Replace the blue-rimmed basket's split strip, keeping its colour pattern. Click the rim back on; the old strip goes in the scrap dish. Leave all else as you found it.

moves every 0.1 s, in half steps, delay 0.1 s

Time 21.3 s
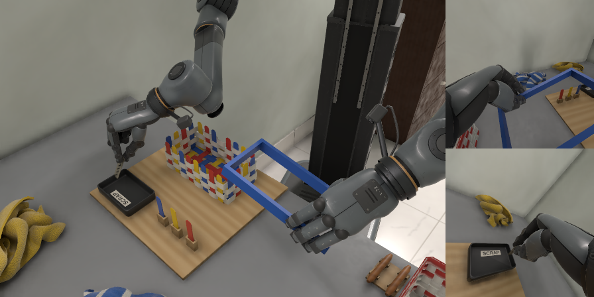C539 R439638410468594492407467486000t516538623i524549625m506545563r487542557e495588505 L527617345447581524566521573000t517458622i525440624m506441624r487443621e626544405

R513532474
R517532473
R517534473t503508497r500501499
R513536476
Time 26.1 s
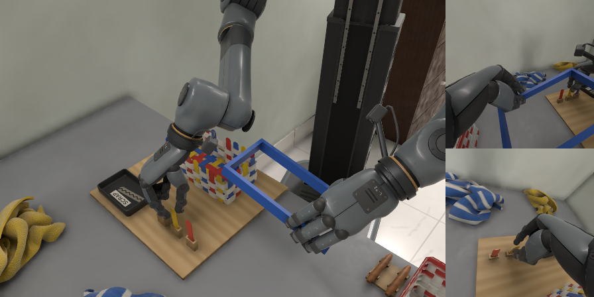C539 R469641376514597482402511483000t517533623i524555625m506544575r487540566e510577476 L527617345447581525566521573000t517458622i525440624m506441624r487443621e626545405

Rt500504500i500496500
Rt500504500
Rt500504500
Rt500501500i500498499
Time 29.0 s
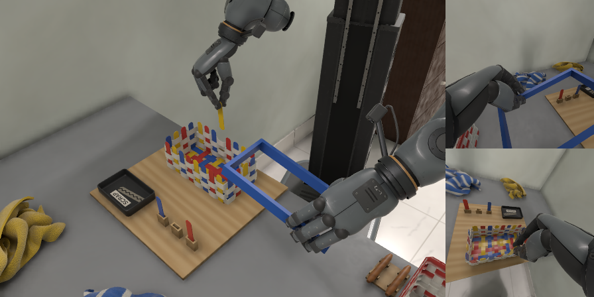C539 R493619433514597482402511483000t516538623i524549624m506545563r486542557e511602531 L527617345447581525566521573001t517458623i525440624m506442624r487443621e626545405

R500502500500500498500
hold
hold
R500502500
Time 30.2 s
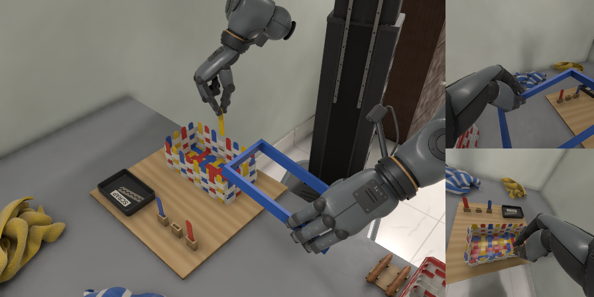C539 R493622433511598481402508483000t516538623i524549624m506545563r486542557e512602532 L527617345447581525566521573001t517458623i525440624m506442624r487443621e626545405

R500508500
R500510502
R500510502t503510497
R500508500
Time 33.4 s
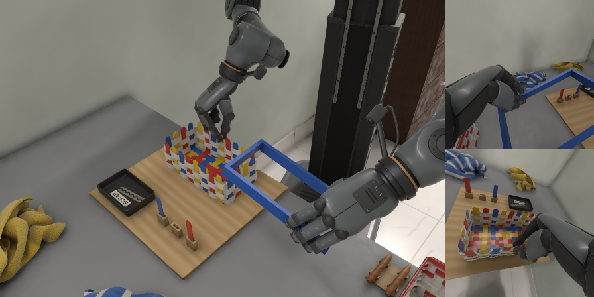C539 R493640432513598483403509476000t516538623i524549624m506545563r486542557e511601536 L527617345447581525566521573001t517458623i525440624m506442624r487443621e626545405

Rt503508498i500493498 L497500504
Rt501503499i500497499 L497502506
Rt500499500i500501500 L496504509500502498500
Rt500499500 L496504511
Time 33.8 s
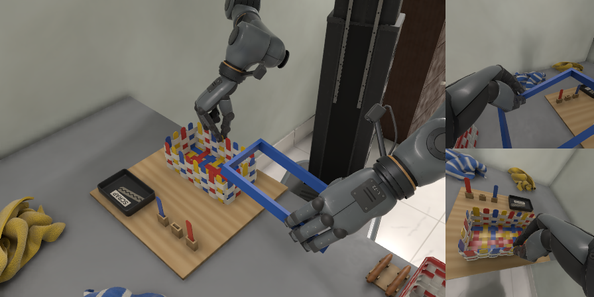C539 R493640432513598483403509476000t516537624i524549624m506545563r486542557e511601536 L527618346448582525566520572001t517458623i525440624m506442624r487443621e626545405

Rt500499500i500502500 L491502515499500496500
R500498502t500499499i500504500 L491504515499500496500
R497480504t500496500i501512502m500500501r500500501 L491506519499502496500
R496458509t501489499i502520499m500499505r500499505 L487508526499502494500
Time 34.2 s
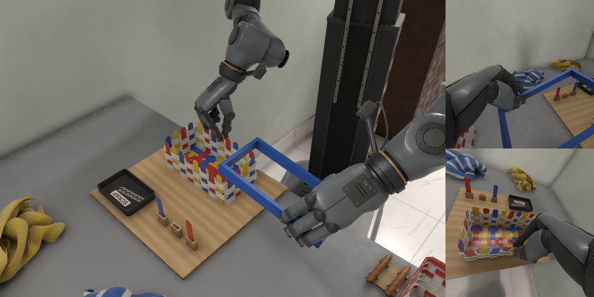C539 R492638432513598483403509476000t516534623i524550625m506545563r486542557e511601536 L525619349450583524567519572001t517458623i525440624m506442624r487443621e627544404

R504442521500502498500t502483500i503528499m500498507 L475514550496502487500
R514438535500504498500t501482500i502524499m500498507r500499505 L462522574495504481500
R525442543500506498500t500482500i502518500m500500506r500499505e506500521 L456526587493506481500
R531450544500508498500t499483500i501513500m500500505r500499505 L454526587493506481500
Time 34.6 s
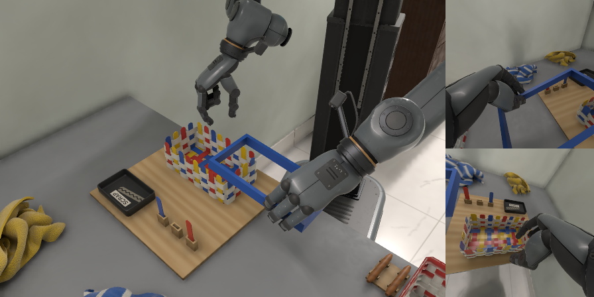C539 R495626439514597483403510479030t517515623i526579625m506543571r487541563e512601540 L518624364461589523571513569001t517458623i525440624m506442624r487443621e625543404

R526462537t500482500i501514500 L448524584495504483500
R520476526500504498500t500483500i501516500m500500502 L443518579496504489500
R510488512t500483498i501514500 L437514576
R504496503t500489498i501513498 L432508573500502498500
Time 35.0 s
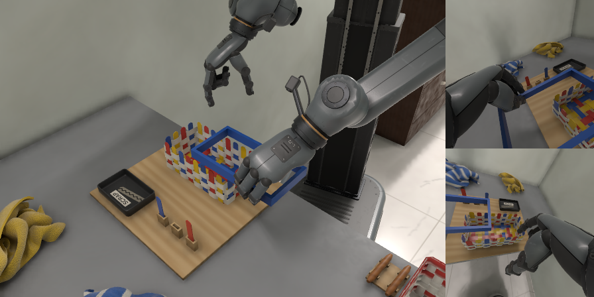C539 R499619444514597482402511482061t516493623i528597625m506543575r487540567e514602543 L506628381470593521574509567001t517458623i525440624m506442624r487443621e616545406

R502500500 L431506569500502500500
L433504565e452520520
Ri500502500 L447508555498502502500e458518519
L458510543
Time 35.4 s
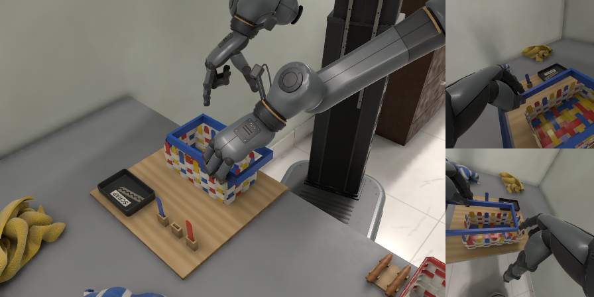C539 R500620445514597482402511482070t516487622i529605623m506544575r487540567e514602542 L492630395470593520575509566001t517458623i525440624m506442624r487443621e606549410

L468512531500500502500
L477514524500500502500
R500500500 L487510514
L495502505
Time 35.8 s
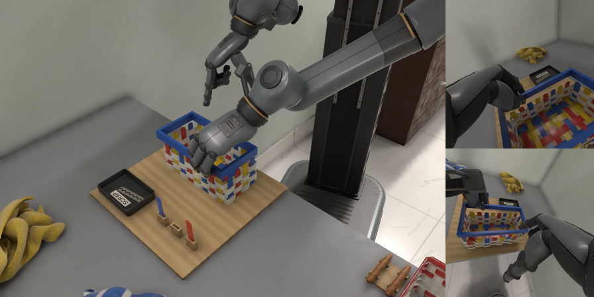C539 R500620444514597482402511482071t516487622i529605624m506544575r487540567e514602542 L486632401470593520575510565001t517458623i525440624m506442624r487443621e601553414

hold
hold
hold
L500500500
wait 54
L502500500
L506502503500498500500
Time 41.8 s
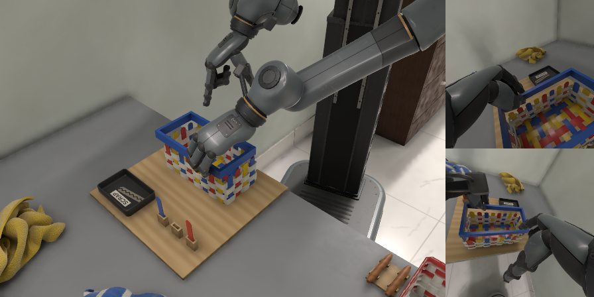C539 R500620445514597482402511482071t516487622i529605624m506544575r487540567e514602542 L486632401469593520575511565001t517458623i525440624m506442624r487443621e601553414

L507504505
L507504505
L508504503498500500500
L506504503
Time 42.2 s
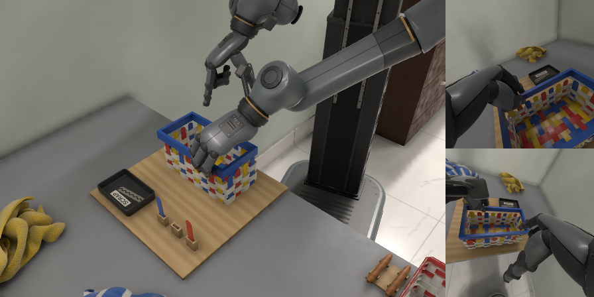C539 R500619445514597482402511482071t516487622i529605624m506544575r487540567e514602542 L488633402469593519574511566001t517458623i525440624m506442624r487443621e603555413

L504504503
L502502500
L502502500
L502502502
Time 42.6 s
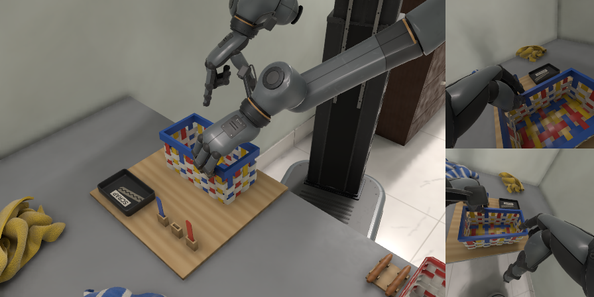C539 R500620445514597482402511482071t516487622i529605624m506544575r487540567e514602542 L489634402469593519574511566001t517458623i525440624m506442624r487443621e604556413

L499502504
L495500503t507465480m500512494
L496500499
L499500496
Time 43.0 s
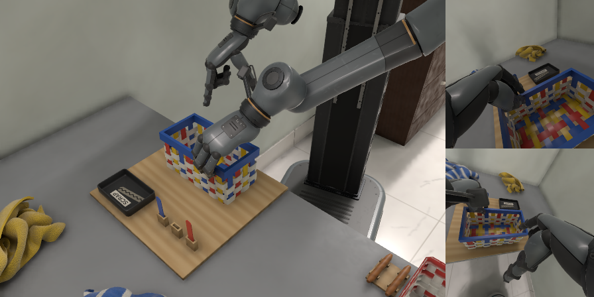C539 R500620445514597482402511482071t516487622i529605624m506544575r487540567e514602542 L488634402469593519574511566001t517458623i525441624m506442624r487443621e603556414

L501502496
L502502498
hold
L502500500
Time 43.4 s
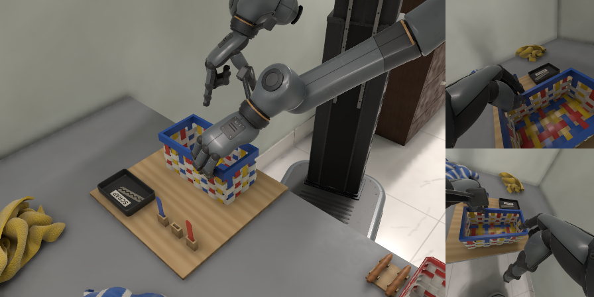C539 R500620444514597482402511482071t516487622i529605624m506544575r487540567e514602542 L488635402470593519574511566001t518458623i525440624m506442623r487444621e603556414

L500504502500500498500
L500508502502500498500
L500510500502500498500
L502510500503498496500
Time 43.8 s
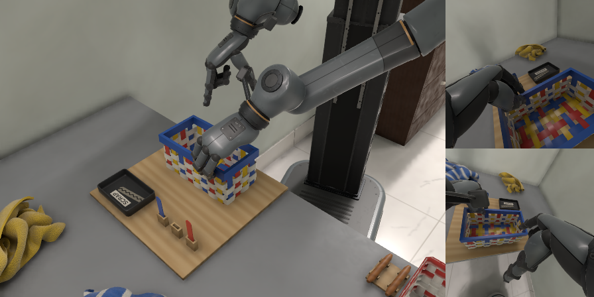C539 R500620445514597482402511482071t516487622i529605624m506544575r487540567e514602542 L488636402470593520575510566000t518458623i525440624m506442623r487444621e602556414

L500508500503498496500
L500506500502500498500
hold
hold
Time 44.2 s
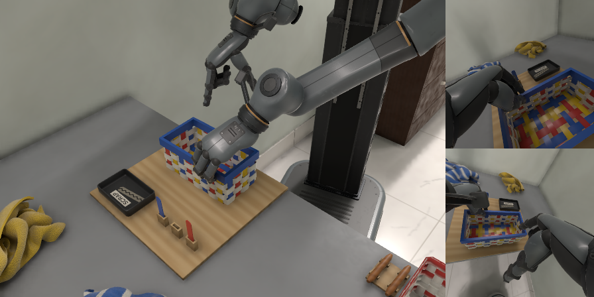C539 R500620445514597482402511482071t516487622i529605624m506544575r487540567e514602542 L488638402472594521574507566000t518458623i525440624m506442623r487444621e601556415

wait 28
Lt505465480r500505498
hold
hold
hold
hold
hold
hold
hold
hold
hold
hold
hold
hold
hold
hold
hold
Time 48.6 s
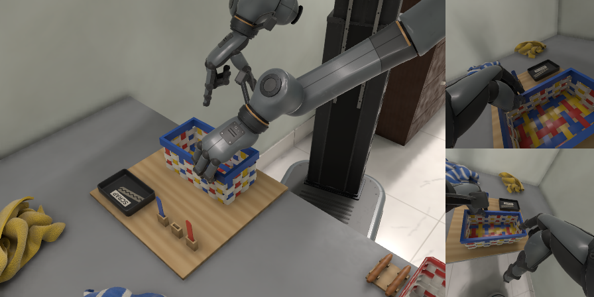C539 R500620445514597482402511482071t516487622i529605624m506544575r487540567e514602542 L488638402472594521574507566001t517458623i525440624m506442623r487444621e601556415

hold
hold
hold
hold
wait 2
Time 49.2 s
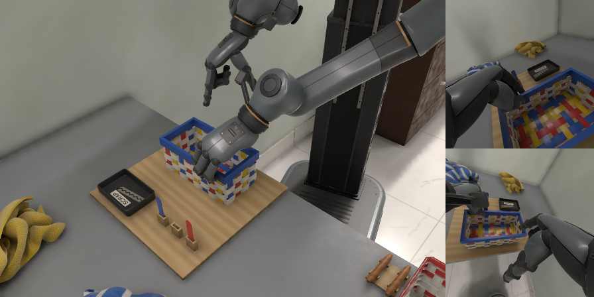C539 R500620445514597482402511482071t516487622i529605624m506544575r487540567e514602542 L488638402472594521574507566001t517458623i525440624m506442623r487444621e601556415

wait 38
R498522502
R496544501
R498550502500498500500
R498542502e497494518 L500500500
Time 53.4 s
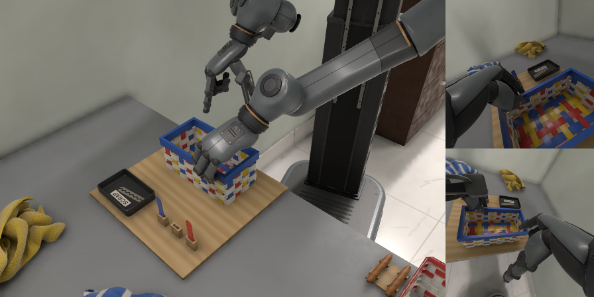C539 R499627445514597482402511482071t516487622i529605624m506544575r487540567e515602545 L488638402472594521574507566001t517458623i525440624m506442623r487444621e601556415

R500534502 L500504500
R500530500 L500510500502502498500
R500524500 L500512500
R500518500 L498512498
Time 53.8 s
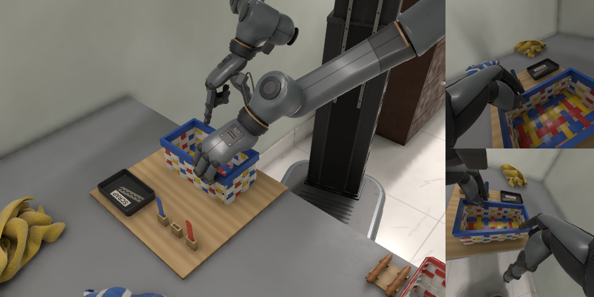C539 R499634445515597482402511481071t516487622i529605624m506544575r487540567e515601547 L488639402473594522575506566000t517458623i525441624m506442623r487444621e600556415

R500518500 L500516500
R500520500 L502522500
R498524498 L500526498
R498526498 L500528498
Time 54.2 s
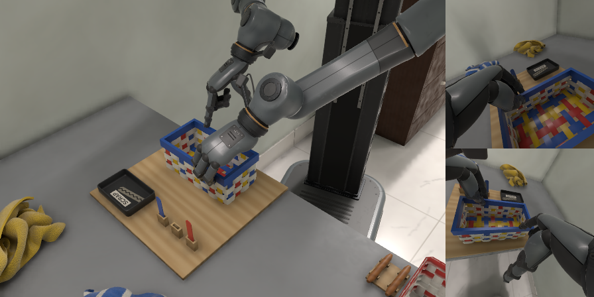C539 R499635445513597481402509481071t516487622i529607623m506544575r487540567e516601548 L488640402472593522575507566000t517458623i525441624m506442623r487444620e600557416

Ri500498501 Lt506461475i498525488m500511495
Ri500497501
Ri500496501
Ri500495502
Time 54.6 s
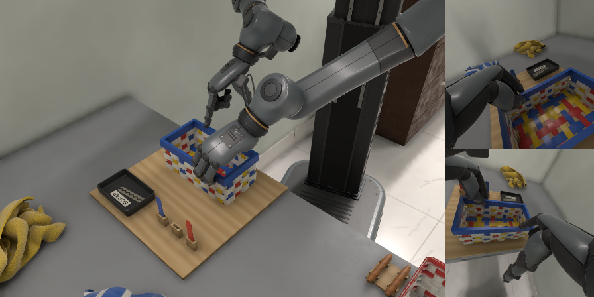C539 R499636445511597480402507481072t516487622i529608623m506544575r487540567e516601548 L488640402472593522575508566000t517458622i525440624m506442623r487444621e600558417

hold
Ri499494502
hold
Ri499494502
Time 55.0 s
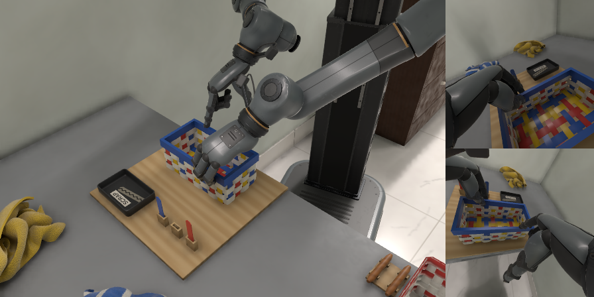C539 R499636445511597480402507481072t516487622i529607623m506544575r487540567e516601548 L488640402472593522575508566000t517458622i525440624m506442624r487444621e600558417

hold
Ri499493502
R496512499 L500522498t503475488i499516494m500507497r500503499
R496486499 L500508498t500496498i500503499m500501499r500501500
R496454497i499493502e491500484 L500498498t500501500i500499500m500499500r500499500
R498420498 L500498498t500501500i500498500m500499500r500498500
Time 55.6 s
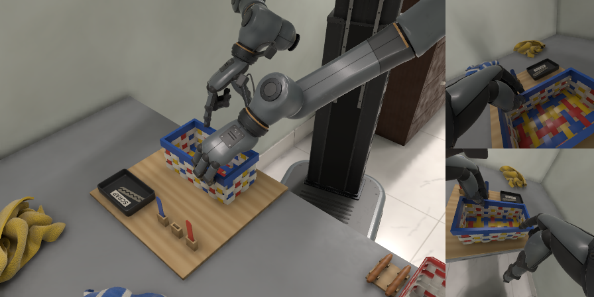C539 R499633445513597482402510481069t516487622i529602624m506544575r487540567e515601547 L488639402472594522575507566003t517459623i525440625m506441624r487443621e600556415

R502412500i500503499 L502498500t500501500i500498500m500498500r500498500
R504430503i501505499 Lt500501500i500498500m500497500r500497500
R502454500 L502490498t500511500i501493500m500492500r499493500
R498478500 L507472493t500517500i501488500m500487500r499490500e511472484
